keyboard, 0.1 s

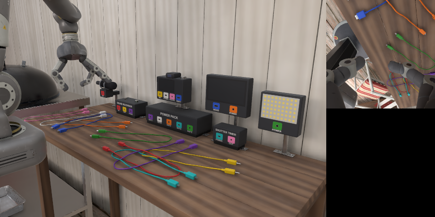R -346 188 1069, 9 99 -13, 93 -3 37, 44, tips 0 -43 169, 30 125 157, 0 24 160, -30 125 157. Base. Camera 392, 0 25 97, 100 0 0

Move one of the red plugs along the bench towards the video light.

> d9 f5 s6 e7 x14 thumb 0 3 -1 middle 0 -2 0
